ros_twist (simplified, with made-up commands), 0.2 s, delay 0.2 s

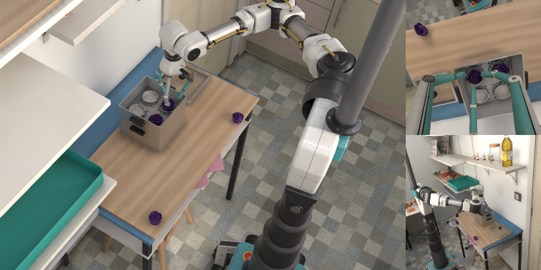R 530 -235 169, 0 0 -100, 79 61 0, 43, tips 0 -28 199, 25 14 199, -24 14 199. Base. Camera 53 949 1640, 17 -58 -79, -92 -38 8

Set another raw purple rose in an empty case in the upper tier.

twist: {linear: {x: -0.185, y: -0.113, z: 0.044}, angular: {x: -0.01, y: -0.02, z: 0.33}}
gripper: {position: 0.045}
thumb: {thumb_x: 0.000, thumb_y: 0.000, thumb_z: 0.000}
index: {index_x: 0.000, index_y: 0.000, index_z: 0.000}
middle: {middle_x: 0.000, middle_y: 0.000, middle_z: 0.000}
cmd_vel: {linear: {x: 0.000, y: 0.000}, angular: {z: 0.00}}
